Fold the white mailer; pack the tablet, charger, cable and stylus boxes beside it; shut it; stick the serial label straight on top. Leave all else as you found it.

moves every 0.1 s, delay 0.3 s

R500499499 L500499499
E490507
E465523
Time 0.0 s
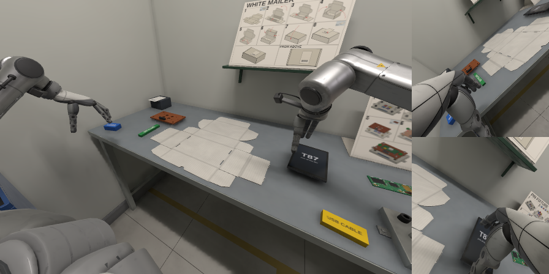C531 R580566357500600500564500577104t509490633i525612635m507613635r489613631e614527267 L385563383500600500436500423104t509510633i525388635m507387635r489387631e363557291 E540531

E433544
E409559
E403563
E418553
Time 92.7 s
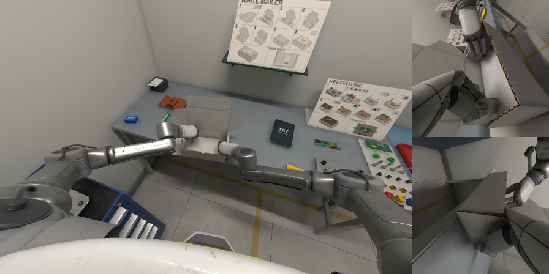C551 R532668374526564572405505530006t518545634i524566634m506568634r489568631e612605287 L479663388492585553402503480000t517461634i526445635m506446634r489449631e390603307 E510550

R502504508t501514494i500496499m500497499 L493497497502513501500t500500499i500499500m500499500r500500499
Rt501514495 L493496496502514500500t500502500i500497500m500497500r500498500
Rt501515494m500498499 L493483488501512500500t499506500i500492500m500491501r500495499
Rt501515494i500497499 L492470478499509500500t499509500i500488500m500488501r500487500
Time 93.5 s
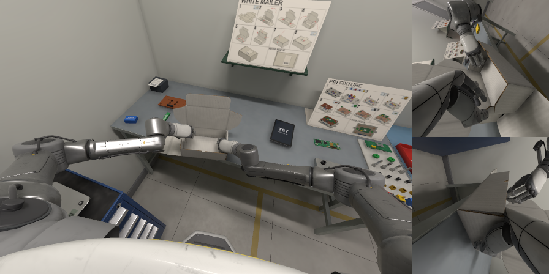C551 R532668378521564574403505524006t518546634i524567634m506568634r489568631e611603289 L473652382499582557400500498020t515470634i526433635m506434635r488438630e380590308 E510550

Rt501515494 L473485497478481497500
Rt501515494 L473485498478481497500
R503503503t501515494 L472485498478481498500
Rt501515494 L473486498479482499500
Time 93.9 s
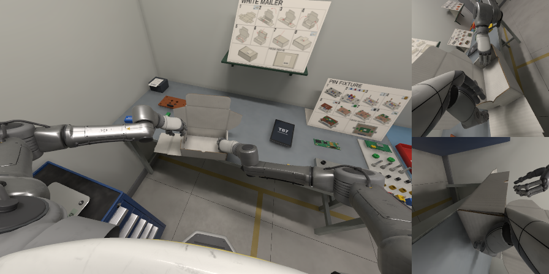C551 R532668378521564574403505524006t518546634i524567634m506568634r489568631e611603289 L461643377493595530403501476026t515471634i525429635m506429635r488428631e372574308 E510550

Rt501515494 L484490499486488499500e499482503
Rt501515494 Le501492503
Rt501515494 L500499500
Rt501515494 L501500499
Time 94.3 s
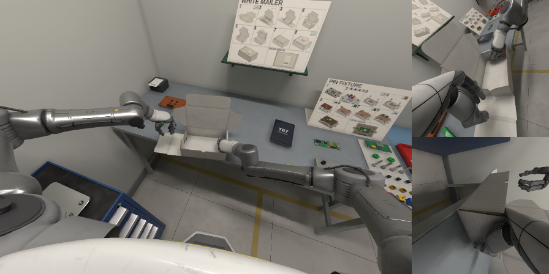C551 R532668378521564574403505524006t518546634i524567634m506568634r489568631e612603289 L449638375492600499413493452025t515470634i525429635m506429635r488428631e369562308 E510550

Rt501515494
Rt501515494
Rt501515494
Rt501515494
Rt501515494
Rt501515494
Rt501515494 L501499500
Rt501515494
Rt501515494
Rt501515494 L501500500
Rt501515494 Lt498511500i499496500m500495500r500496500
Rt501515494i499496499 Lt498515501
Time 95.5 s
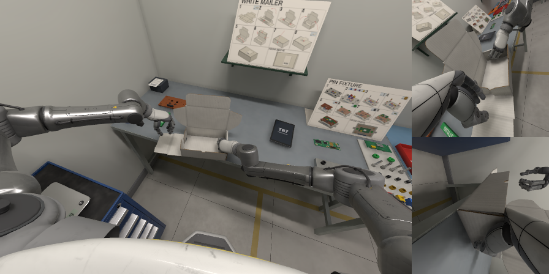C551 R532669378521564574403505524006t518546634i524567634m506568634r489568631e611603289 L449637375493600496414492450025t515470634i525429635m506429635r488428631e369560308 E510550

Rt501515494 Lt497518501i500496500m500495500r500495500
Rt501515494 Lt497518500i500497500
Rt501515494 Lt498515499m500498500
Rt501515494 Lt498513499i500499500
Rt501515494 Lt498510499
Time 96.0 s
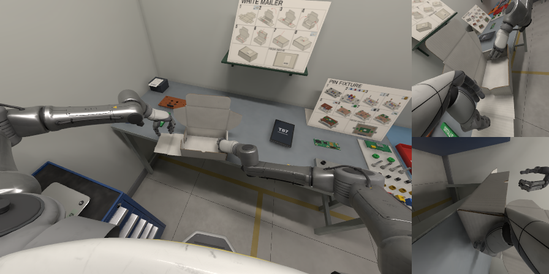C551 R532669378521564574403505524006t518546634i524567634m506568634r489568631e611603289 L449638375493600496414492450044t513484635i524425635m507424635r488424631e369560308 E510550

Rt501515494 Lt499509499
Rt501515494 Lt499509498
Rt501515494 Lt499510497
Rt501515494 Lt499510497
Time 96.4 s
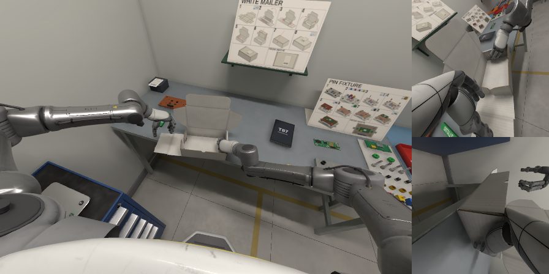C551 R532669378521564574403505524006t518546634i524567634m506568634r489568631e611603289 L449638375493600496414492450064t510503634i525423635m507422635r488422632e369560308 E510550

Rt501515494 Lt499508497
Rt501515494 Lt499506497
R503504503t501515494 Lt499505498
Rt501515494e494510491 L501500500t500502499e502499502
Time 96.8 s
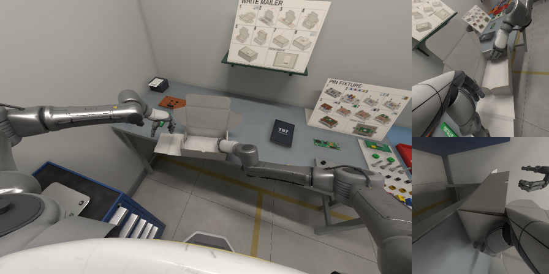C551 R532669378521564574403505524006t518546634i524567634m506568634r489568631e611603289 L449638375493600496414492450076t508515631i525423635m507422635r488422632e369560308 E510550

Rt501515494e492509488 Le503496502
Rt501515494e490509486 Lt500501500e503495502
Rt501515494e489508485 Lt500499500e504495502
Rt501515494e488508485 Lt500499500e504495502
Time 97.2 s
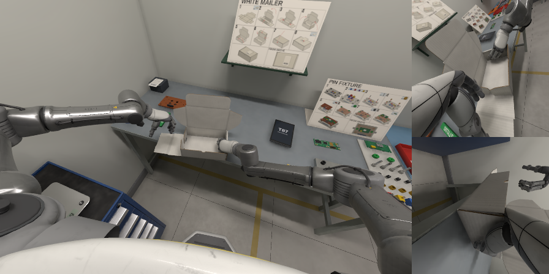C551 R532669378521564574403505524006t518546634i524567634m506568634r489568631e611603289 L449638375493600496414492450083t507521629i525423635m507422635r488422632e369560309 E510550

Rt501515494e489509485 Lt500501500e503495502
R503503502t501515494 L501499499
Rt501515494e493511489 Le502500501
Rt501515494
